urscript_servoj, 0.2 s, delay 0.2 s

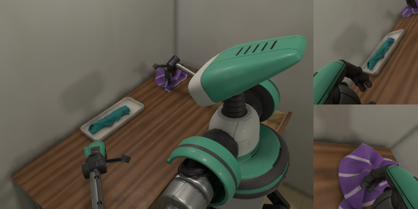R joints 50 39 -16 65 13 -76 46, 631 -513 838, 0 -2 -100, 65 -76 1, 45, tips 16 16 124, 25 76 126, 6 77 126, -10 41 64, -21 40 58. L joints 74 91 -75 128 88 -24 -6, 470 220 936, 27 -22 -94, -71 61 -35, 25, tips 15 -27 124, 24 -67 125, 7 -67 125, -10 -41 65, -22 -39 60. Torso joints 221. Base. Camera -98 603 1708, 47 -63 -62, -82 -57 -4
servoj([0.8717, 0.6777, -0.2710, 1.1432, 0.2316, -1.3277, 0.7958]) # right
rq_move(134) # right
set_thumb([0.016, 0.016, 0.124]) # right
set_index([0.025, 0.076, 0.126]) # right
set_middle([0.006, 0.077, 0.126]) # right
set_ring([-0.010, 0.041, 0.064]) # right
set_little([-0.021, 0.040, 0.058]) # right
servoj([1.2863, 1.5855, -1.3158, 2.2381, 1.5367, -0.4236, -0.0974]) # left
rq_move(190) # left
set_thumb([0.015, -0.027, 0.124]) # left
set_index([0.024, -0.067, 0.125]) # left
set_middle([0.007, -0.067, 0.125]) # left
set_ring([-0.010, -0.041, 0.065]) # left
set_little([-0.022, -0.039, 0.060]) # left
set_torso([0.221])
set_base([0.000, 0.000, 0.0000])

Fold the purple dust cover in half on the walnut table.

servoj([0.8894, 0.6688, -0.2764, 1.0978, 0.2418, -1.3060, 0.7657]) # right
rq_move(133) # right
set_thumb([0.015, 0.016, 0.124]) # right
set_index([0.024, 0.077, 0.125]) # right
set_middle([0.006, 0.078, 0.126]) # right
set_ring([-0.010, 0.040, 0.066]) # right
set_little([-0.021, 0.039, 0.059]) # right
rq_move(189) # left
set_thumb([0.015, -0.026, 0.124]) # left
set_middle([0.007, -0.066, 0.125]) # left
set_little([-0.021, -0.039, 0.059]) # left
set_base([0.000, 0.000, 0.0006])
